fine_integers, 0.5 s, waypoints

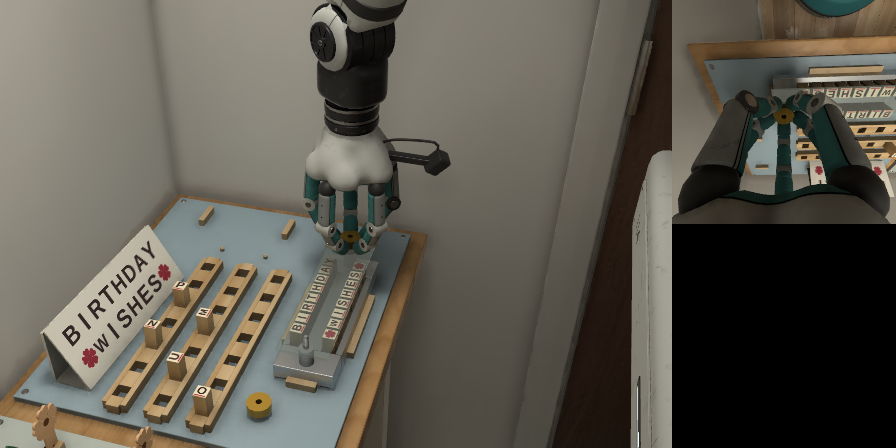R 450 -276 63, 0 0 -100, 81 59 0, 20, tips 0 -17 146, 17 -6 147, 11 14 147, -11 15 147, -17 -6 146. Base. Camera 235 445 597, 25 -78 -57, -95 -31 0
44958,-27608,6325,-14252,-27944,-6,2018,0,-1740,14638,1680,-560,14733,1067,1420,14699,-1127,1542,14703,-1742,-582,14591,0,0,0

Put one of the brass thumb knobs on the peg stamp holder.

44997,-27709,6285,-26379,-17085,58,576,0,-1053,14285,712,-14,14193,389,534,14122,-448,568,14131,-951,-417,14169,4,5,5
